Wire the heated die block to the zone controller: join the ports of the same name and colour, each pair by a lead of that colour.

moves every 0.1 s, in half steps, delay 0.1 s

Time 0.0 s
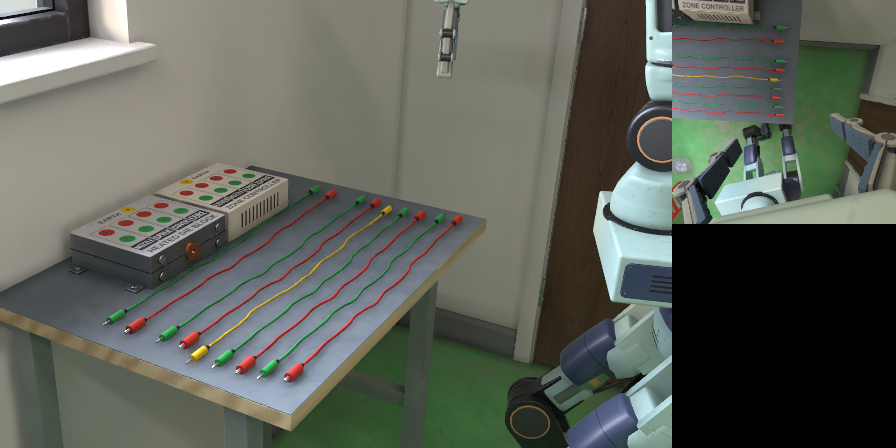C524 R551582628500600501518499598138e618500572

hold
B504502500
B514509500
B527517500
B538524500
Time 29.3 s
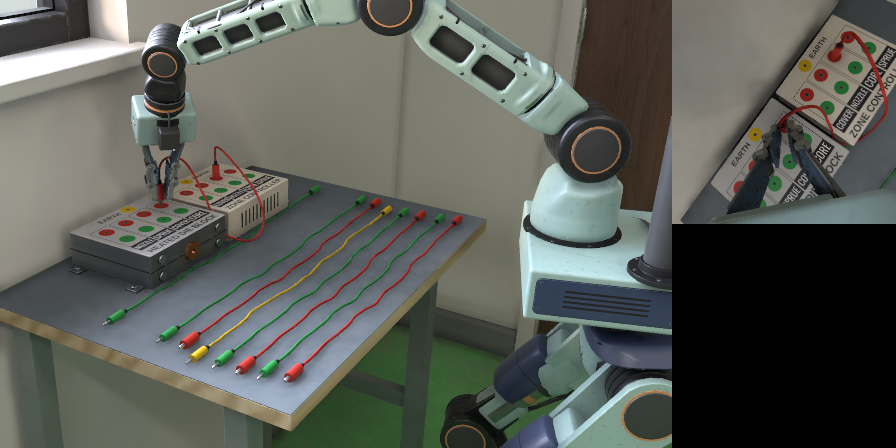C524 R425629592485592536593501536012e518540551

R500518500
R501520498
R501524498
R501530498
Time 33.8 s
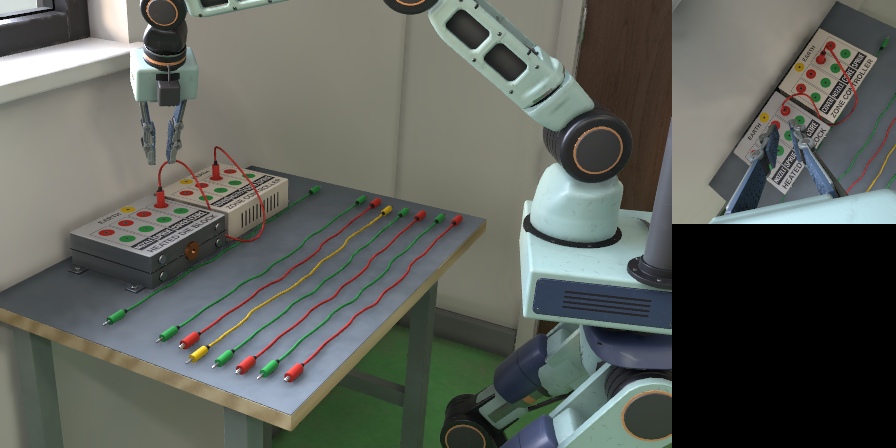C524 R428609583486593533594502534021e524532548

R496498434471518502500
R495498429468518500500
R495498429468518500500
R494500431469520503500
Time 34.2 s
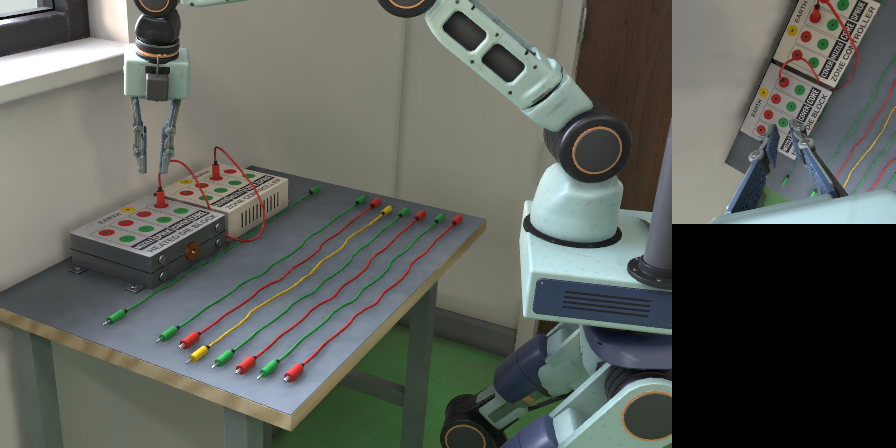C524 R427608569488598515598509520021e522534550

R495500429469520503500
R496500432470518501500
R496506434468520500500
R495514436467520502509
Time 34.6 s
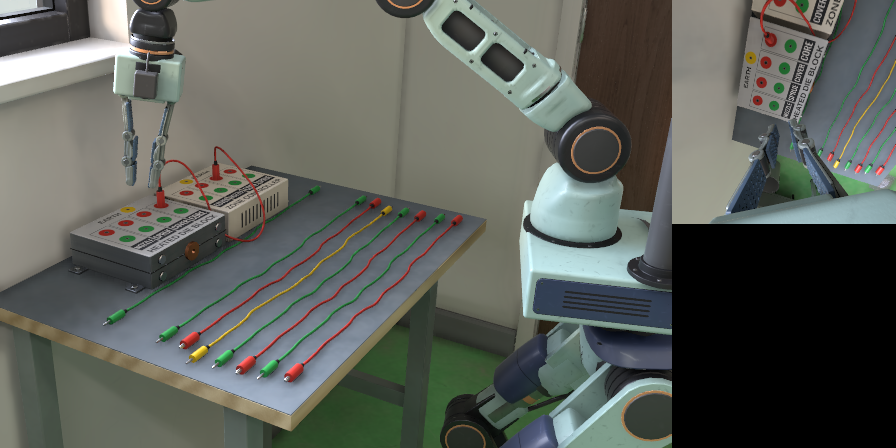C524 R426608554487599494599513503021e522534551

R496522438469520503500
R497530441469520503500
R497540452470518501500
R497550458470518501500
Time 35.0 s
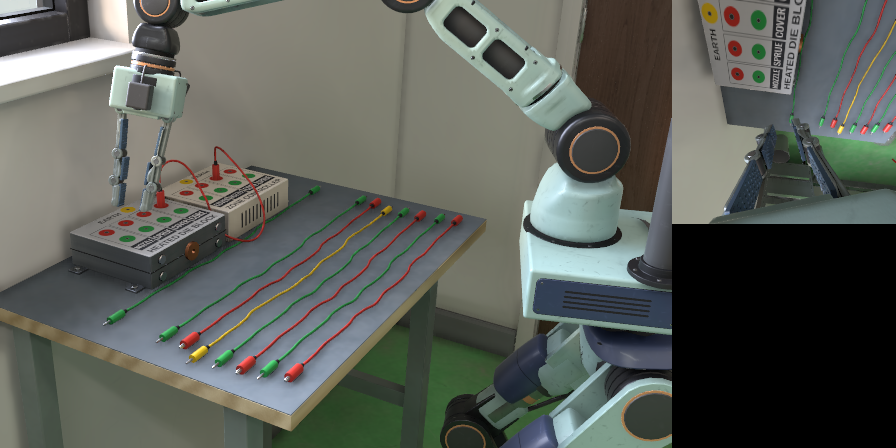C524 R425614538483594470598513482030e523533555

R499558465469520503500
R499564474467520502500
R499566485469520503500e493518551
R500566489471518504500
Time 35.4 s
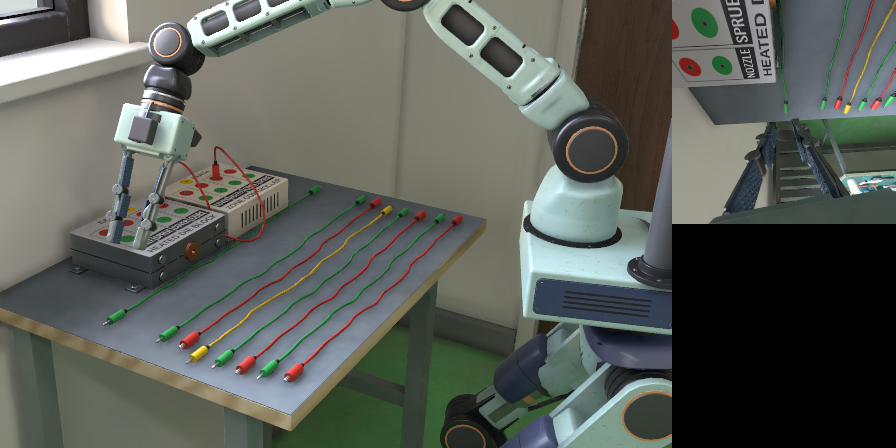C524 R425625532477586454594508468030e522534560

R501560492473516503500
R500552494476514501500
R500540494483510500500
R501524498491506501500
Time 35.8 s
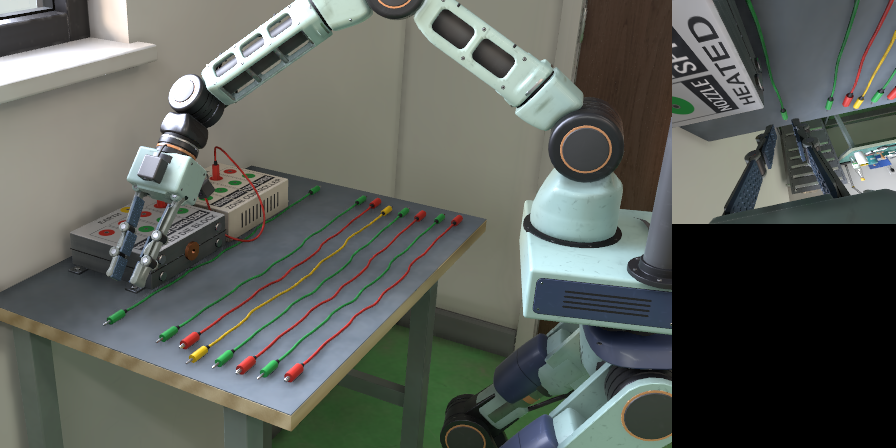C524 R425639530469575441589501455030e520540570

R501514498
R500508500
R501502498500500500500
R501500498
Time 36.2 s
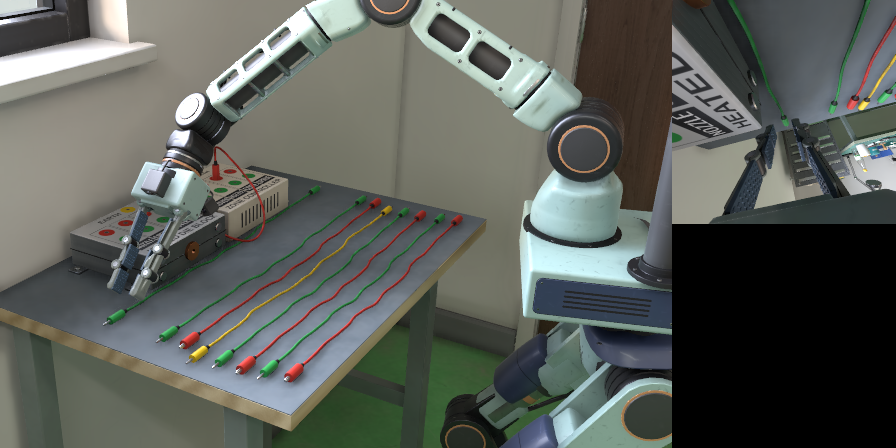C524 R425643529467572439588500453030e520543573

hold
hold
R497502492500500500487
R493504484
R492510477
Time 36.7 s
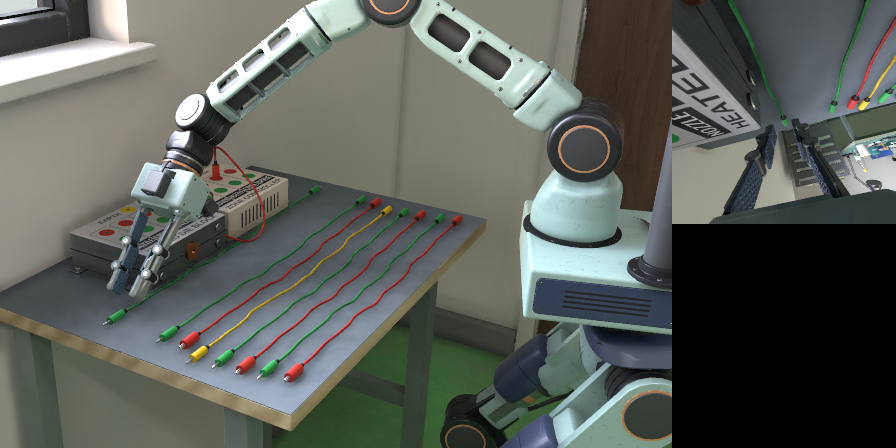C524 R425643528467572439588500453029e519543573

R490514477
R492514482
R495510490
R499504497
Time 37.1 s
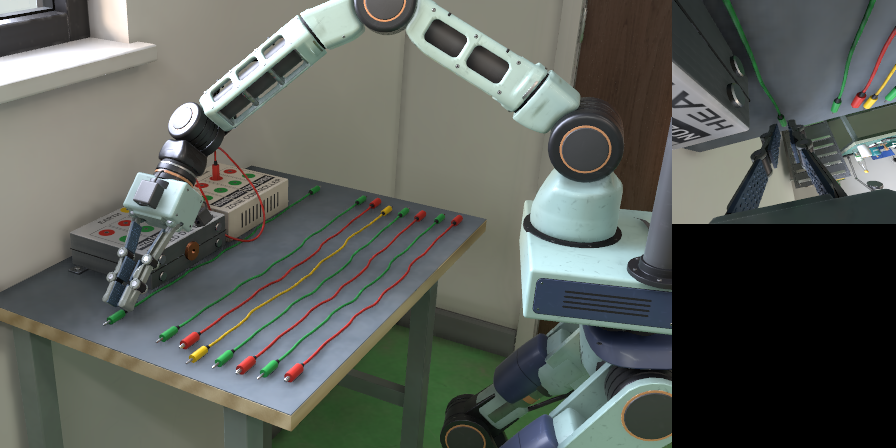C524 R423646524468572439588500453017e517545570

hold
hold
hold
R500502500
R500508500
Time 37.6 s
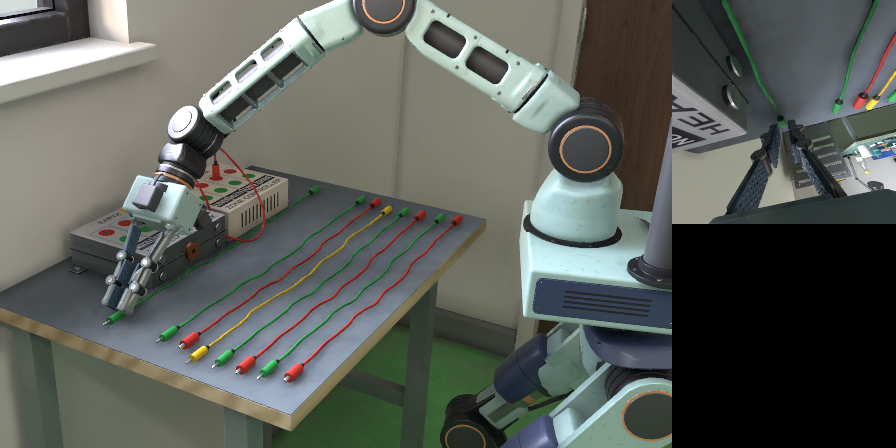C524 R422646523467572439588500453017e517546570

R500512500
R499512502
R499512502
R500512500
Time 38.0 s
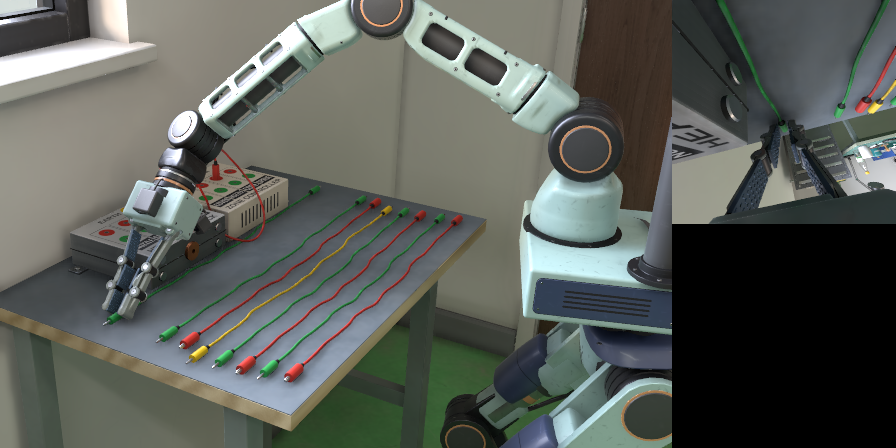C524 R422648523467572439588500453017e516547571

R500512500
R500502500
hold
hold
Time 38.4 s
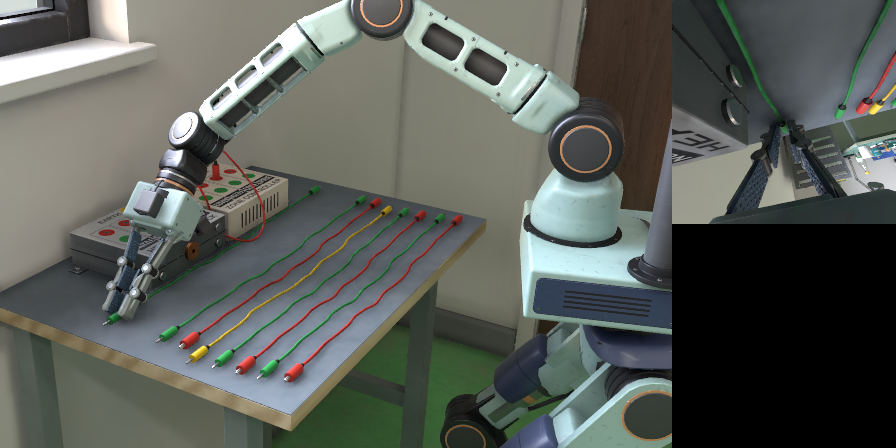C524 R422649524467572439588500453017e516547571

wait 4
R500504500500500500483
hold
hold
hold
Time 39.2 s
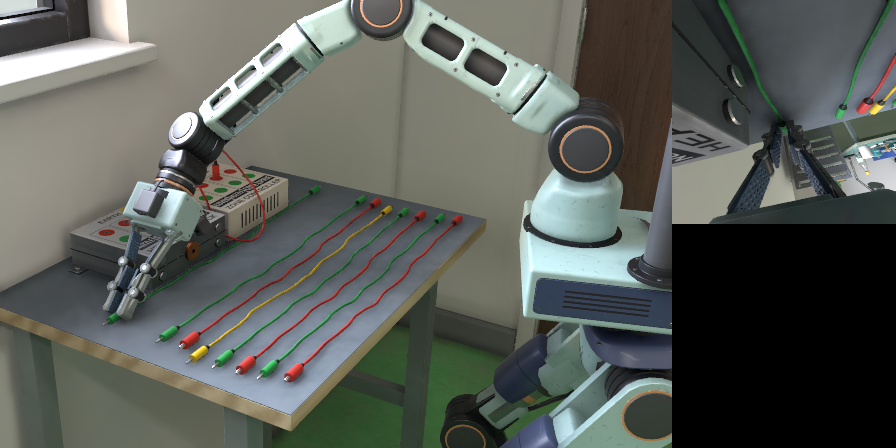C524 R422649524467572439588500453011e516547571

hold
hold
hold
hold
R503490503503498499500
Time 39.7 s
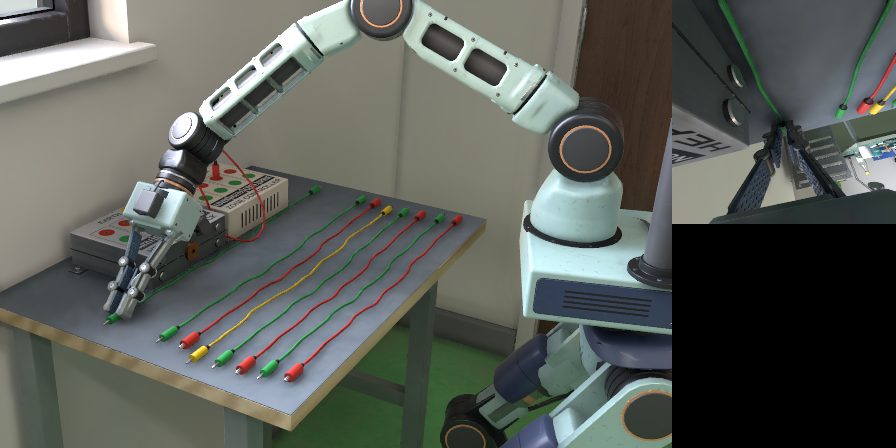C524 R422649524467572439588500453010e516547571

R506472507509496499500
R505444515518492498500
R505428519524488499500
R505422526530486499500
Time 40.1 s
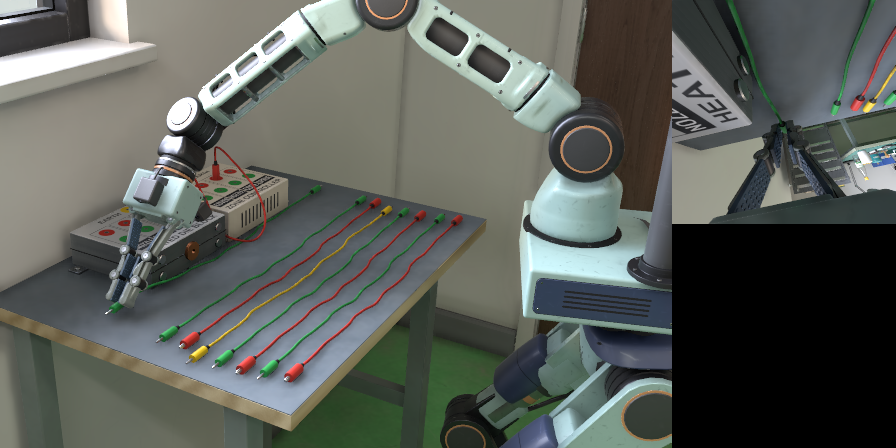C524 R423642525469576443590503456010e518542567

R507422531535486499500
R506422534536486497500
R506422539536486497500
R507430543536486497500
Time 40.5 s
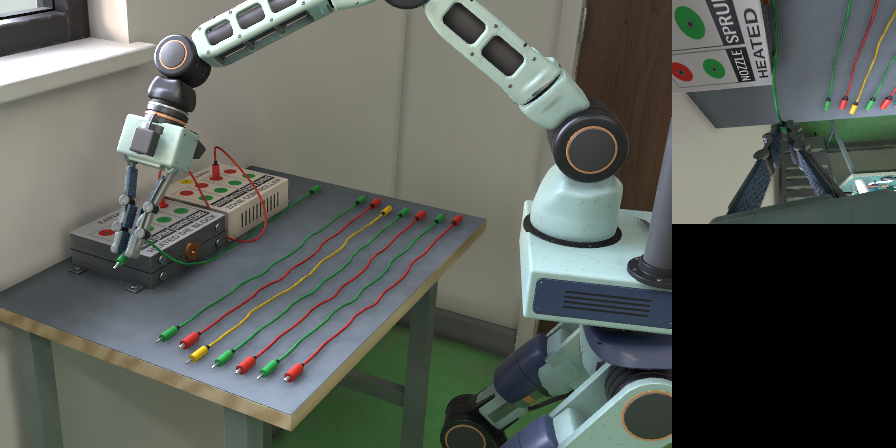C524 R425625532475588460594512467010e524532557

R506432545535486499500
R507438548535484499500
R508444552536484497500
R510452557536486497500
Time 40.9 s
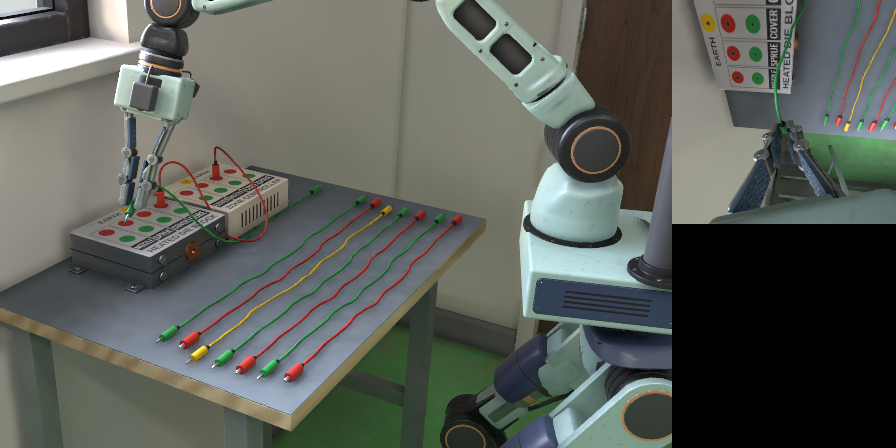C524 R426610542479596482597517481010e527528550

R512460558535486499500
R513468561535486499500
R513478565536486497500
R513488565536486497500
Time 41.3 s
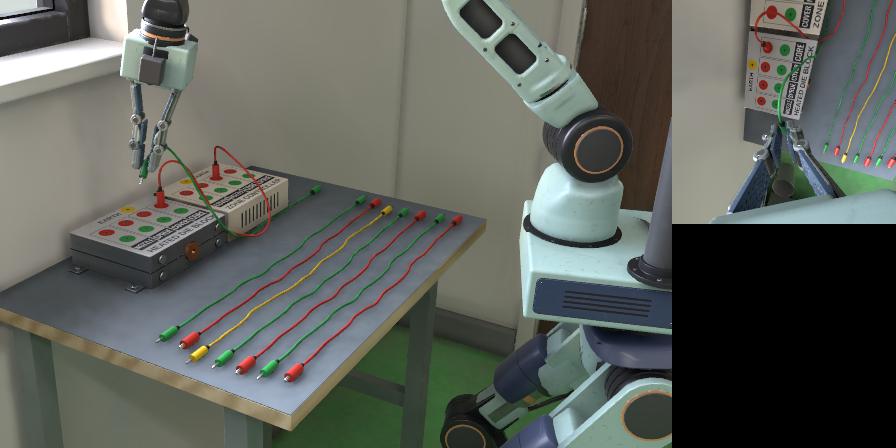C524 R429600557481598509598519498010e529526546

R515494566535486499500
R515496566537486499500
R517502567537486499500
R517512562535486499500
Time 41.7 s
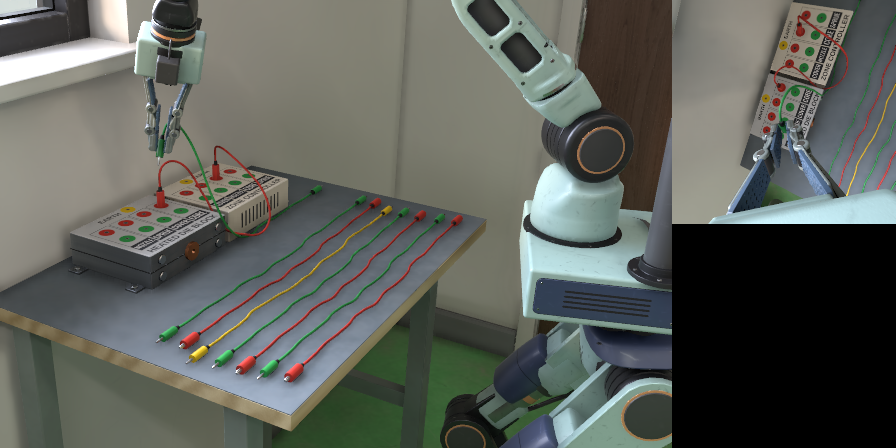C524 R432599570481593530598516512010e532523543

R516522560536486497500
R510538551536486497500
R509554538535486499500
R507568522533486498500
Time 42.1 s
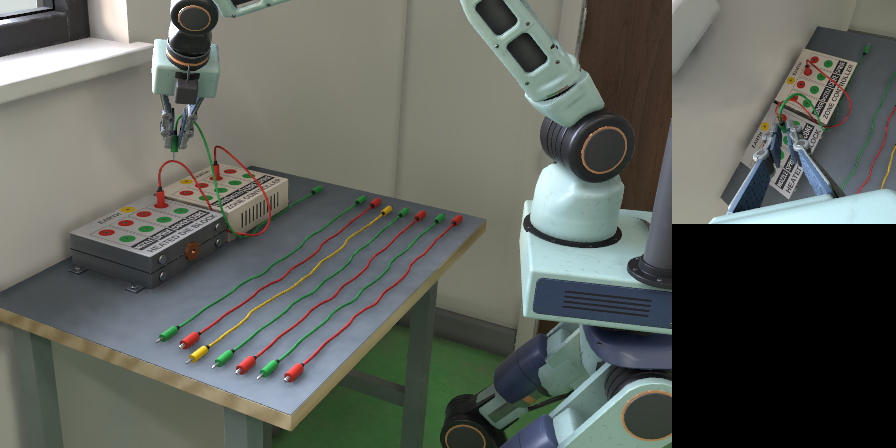C524 R435603583478583551596510526010e534522538

R503574510530488499500
R499570502522492500500
R498558499513496501500
R500540500506498500500
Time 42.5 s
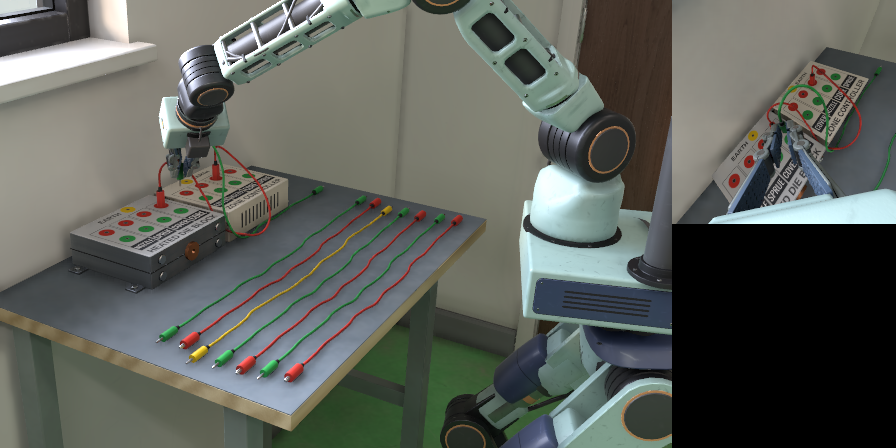C524 R435620586473570566593502536010e529530526

R500526500
R500512500
R500506500
R500504500
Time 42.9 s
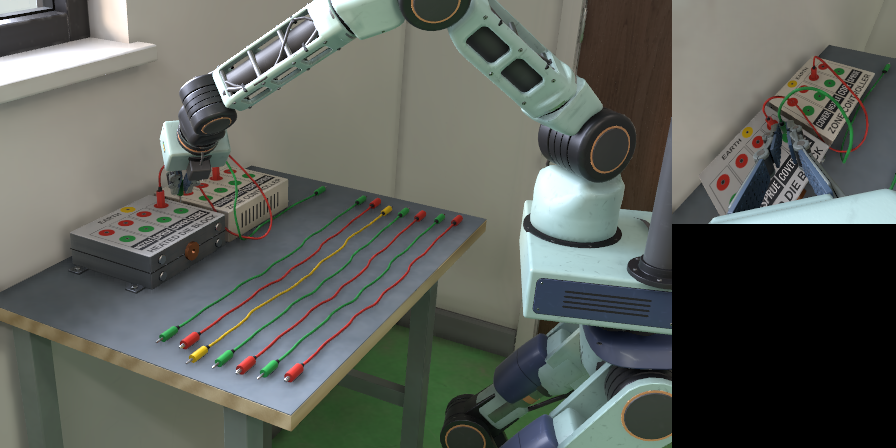C524 R435625586473568568593501537010e528532525

hold
hold
hold
hold
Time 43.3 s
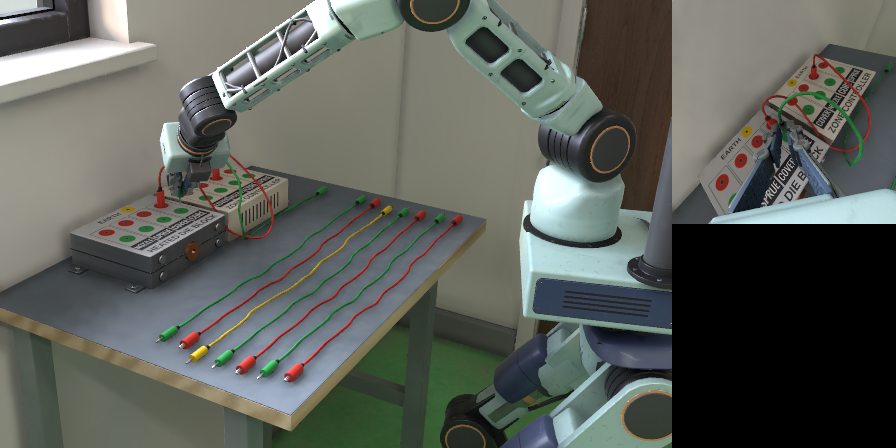C524 R435625586473569567593501537010e528532525

hold
hold
hold
hold
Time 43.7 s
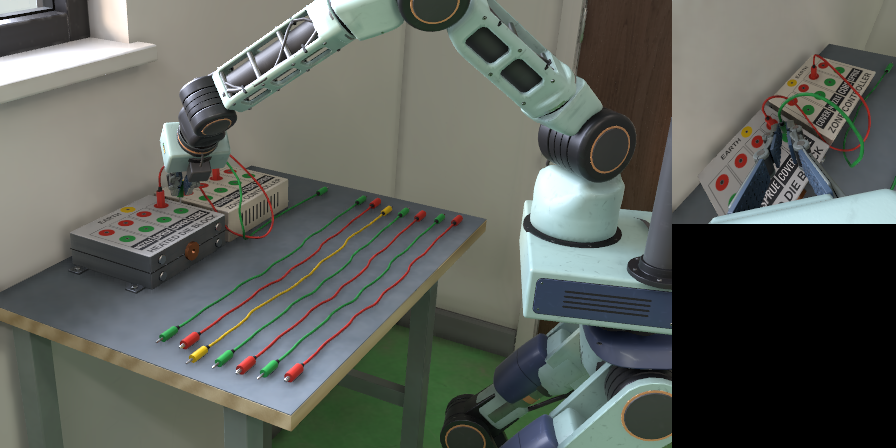C524 R435625586473569567593501537010e528532525

R501504498
R501508498
R500510500503502499500
R500512500
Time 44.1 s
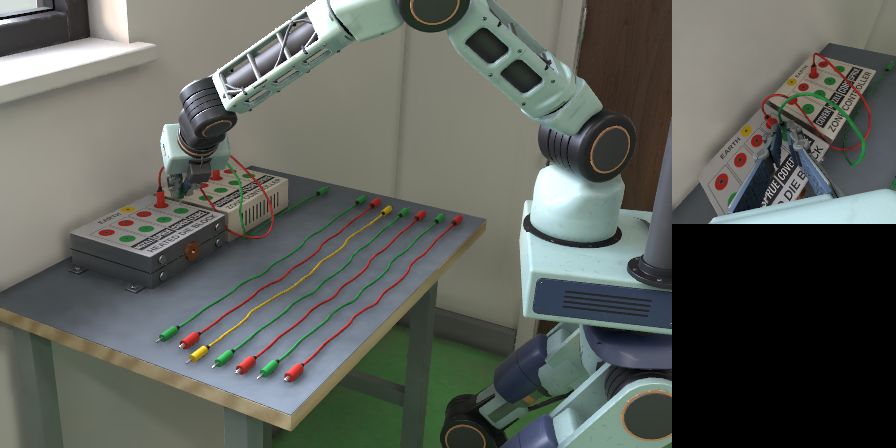C524 R435626586473569567593501537010e528532525

R498512499
R500512500
R500516500
R500520500e494506504
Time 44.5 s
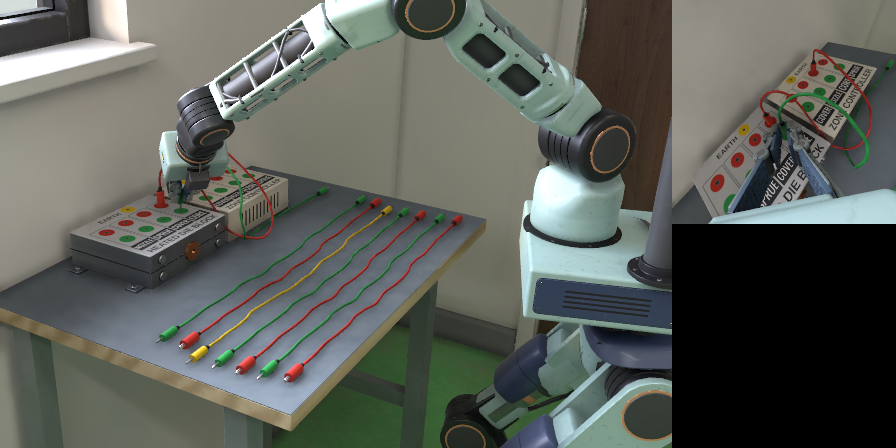C524 R435629586474568568593500536010e526535524

R501522498
R503524497
R502528494
R502532494
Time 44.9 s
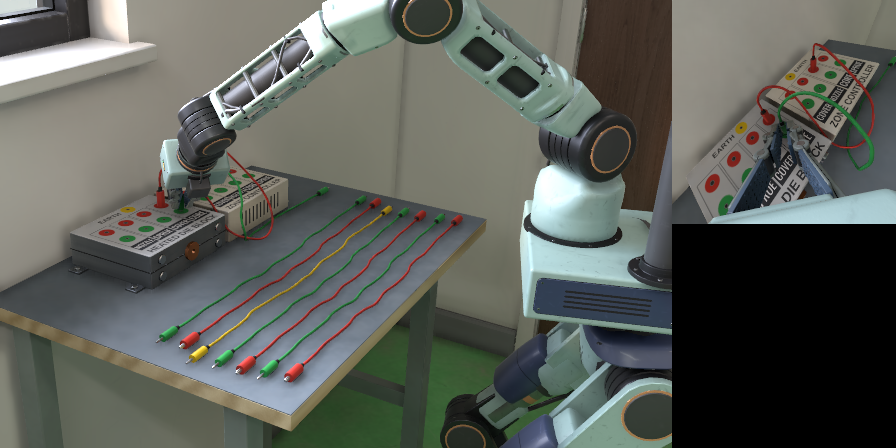C524 R435632586473567569593501536010e525536523

R502530494
R502526494
R501514498
R500500500
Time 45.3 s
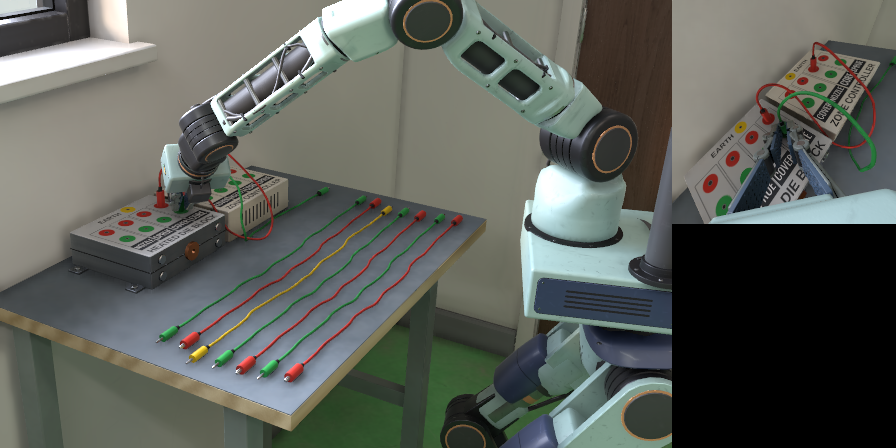C524 R435632585472566570593501536010e525537522

R500498500
hold
R500498500
hold
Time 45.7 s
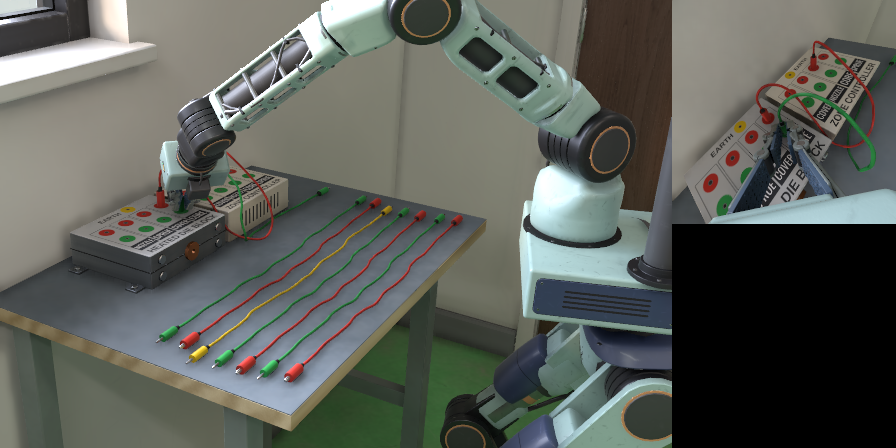C524 R435632586473568568593500536010e525536524

hold
hold
R500498500500500500510
R500498500500500500508
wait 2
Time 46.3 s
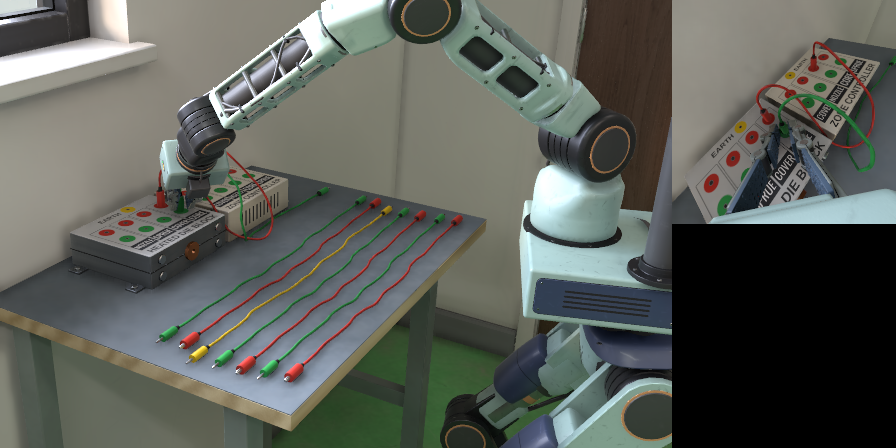C524 R435632586473568568593501536019e525536524

R502494494
R505484487
R509466476
R514448463
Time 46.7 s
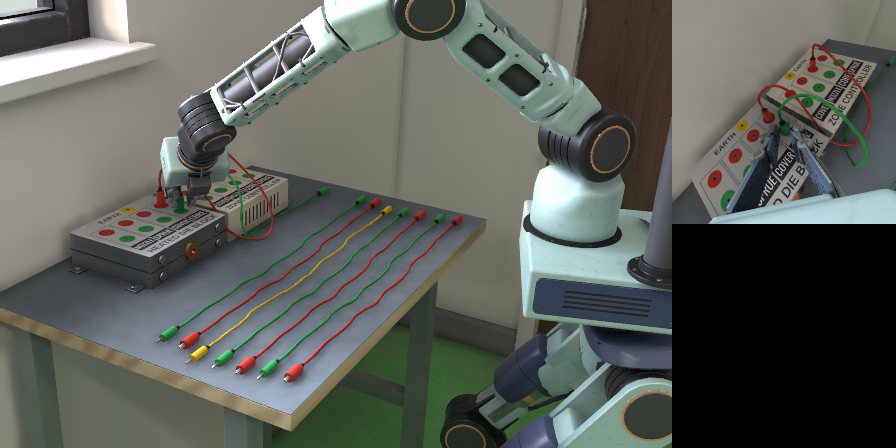C524 R436628583473568568593501536019e528533523

R518436453
R520432450
R517444457
R512460470
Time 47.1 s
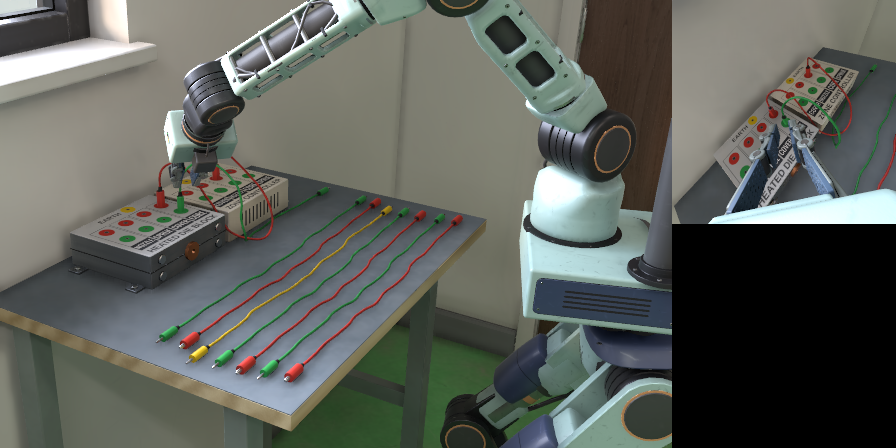C524 R440615574473568568593501536019e534527522

R507478483
hold
hold
hold
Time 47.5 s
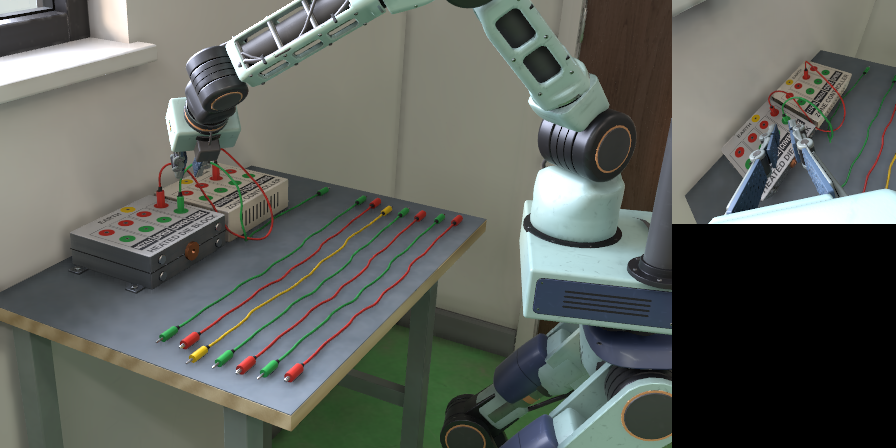C524 R441611570473568568593501536019e538524521

hold
R504500506500496496500
R510500513500494489500
R519498522501490481500
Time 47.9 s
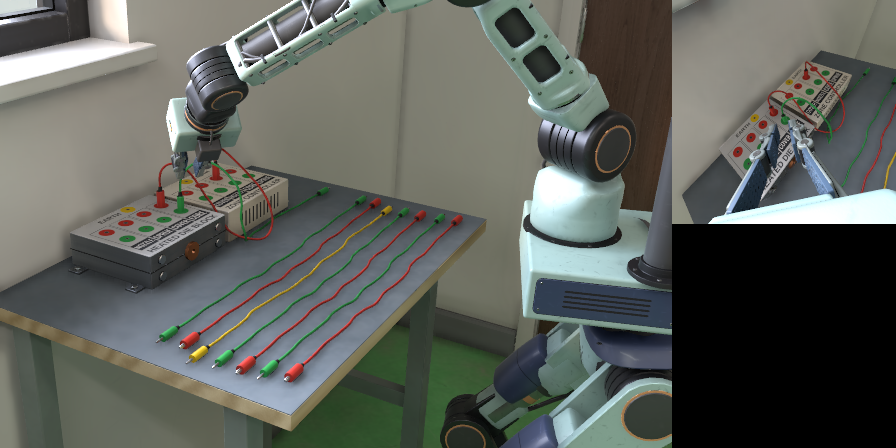C524 R442611572474569568592497538019e538523522

R524498531501484475500
R529498537502482473500
R532500538503482469500
R530498538502482468500
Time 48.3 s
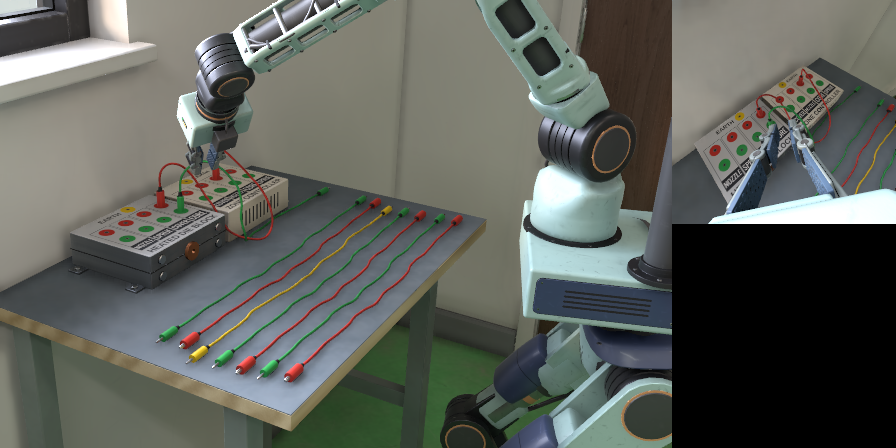C524 R448611578480572566586480548019e539521527

R530498538502482468500
R532498538502482468500
R530500538502480468500
R530498539503482469500
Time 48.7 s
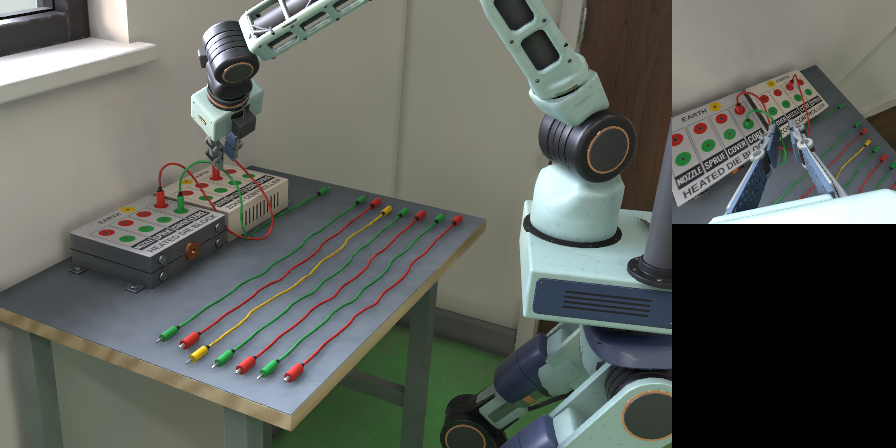C524 R454611586488575565571461559019e540518533

R532498540503482469500
R530498538502482468500
R530498538502482468500
R530498538502480468500
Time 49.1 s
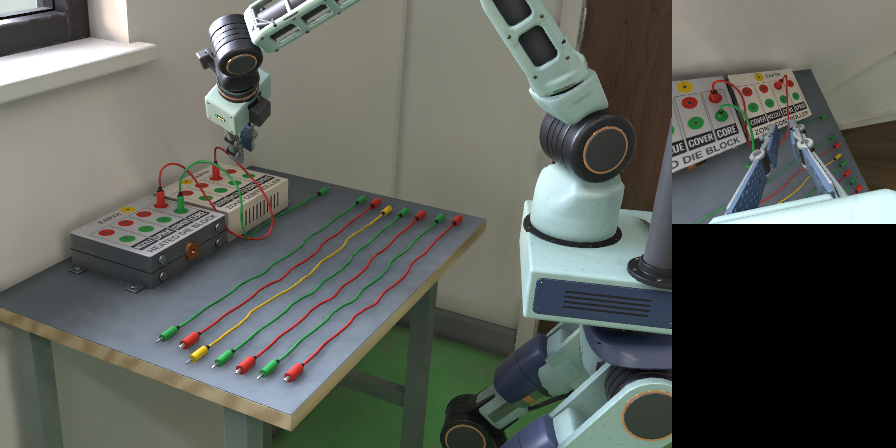C524 R461610595497575566551445566019e540517538

R530498538503480469500
R530498539503482469500
R528498539503482469500
R528498539502482468500
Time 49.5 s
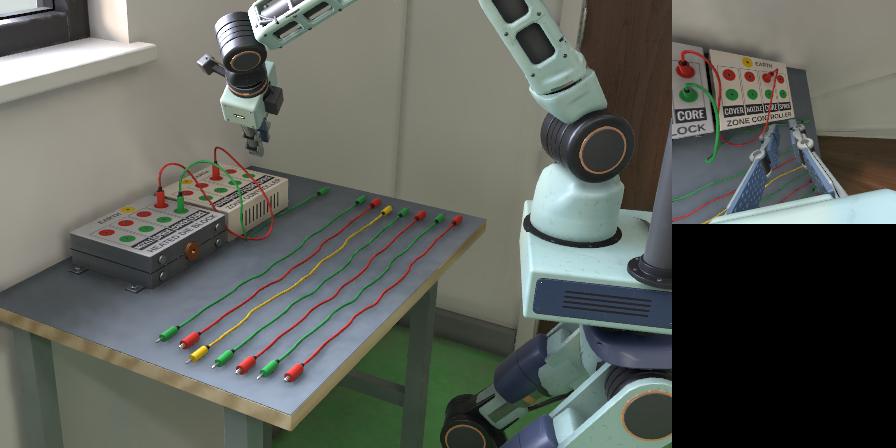C524 R468610604504574567526434571019e540516542

R529498537502482468500
R527498536503482469500
R529500537503482469511
R528500539503480469500
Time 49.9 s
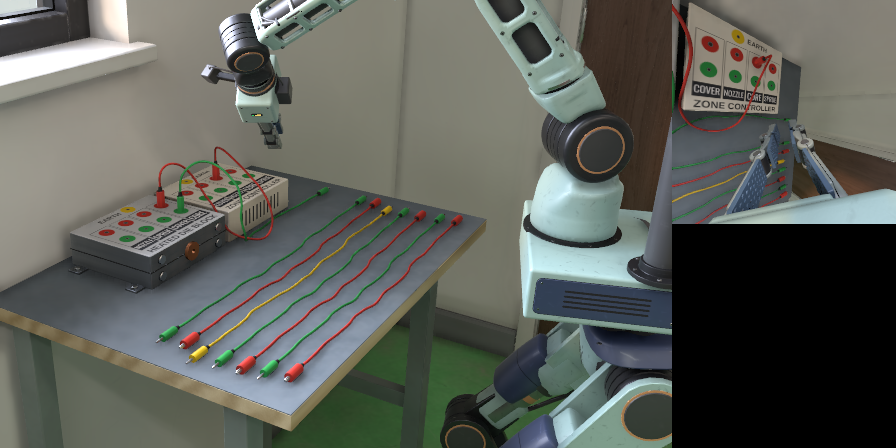C524 R474609612512570570499430571019e539517545

R528502539502480468500
R529504537503482471500
R527506536503482469500
R527510536503482469500
